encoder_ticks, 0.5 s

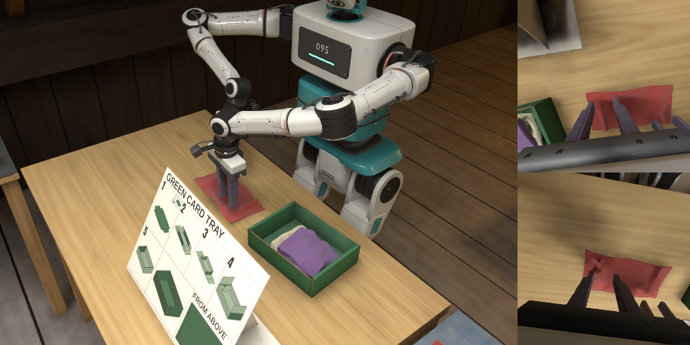R joints 90 43 -115 127 -123 68 -84, 397 -150 56, 28 4 -96, 6 100 6, 44. L joints 88 7 -107 76 -86 72 64, 481 -7 60, -1 -4 -100, -6 -100 4, 44. Torso joints 394. Base. Camera 1053 871 920, -50 -64 -59, -79 62 0
3076,2536,737,3491,654,2819,1098,44,3053,2132,836,2911,1071,2864,2779,44,394,0,0,2048

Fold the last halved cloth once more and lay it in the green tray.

3044,2358,772,3402,682,2885,1170,45,3028,1991,834,2774,1070,2889,2791,44,394,0,0,2048
